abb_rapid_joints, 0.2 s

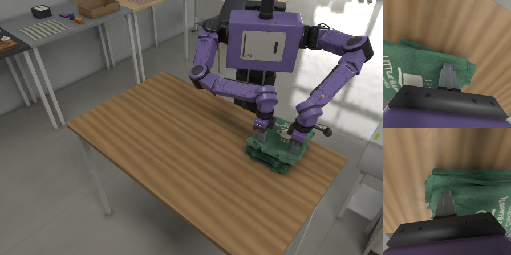R joints 69 8 110 75 -74 -120 33, 536 24 84, 3 4 -100, -93 37 -1, 0. L joints 109 24 52 76 -39 -79 -51, 586 154 84, -3 -5 -100, 93 -37 -1, 0. Torso joints 723. Base. Camera 1497 -89 941, -75 -14 -65, -17 98 -2
T_ROB_R: MoveAbsJ [69.5,8.5,110.0,75.1,-73.7,-119.7,33.1], vmax, fine, tool0;
T_ROB_R: g_MoveTo 0.0;
T_ROB_L: MoveAbsJ [108.7,24.5,52.4,75.5,-38.5,-79.2,-50.5], vmax, fine, tool0;
T_ROB_L: g_MoveTo 0.0;
Set_torso [723.3];
Set_base [0.0,0.0,0.0];

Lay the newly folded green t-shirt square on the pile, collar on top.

T_ROB_R: MoveAbsJ [69.5,8.7,109.8,75.3,-73.6,-119.7,33.6], vmax, fine, tool0;
T_ROB_L: MoveAbsJ [108.6,24.2,52.5,75.2,-38.4,-79.3,-50.5], vmax, fine, tool0;
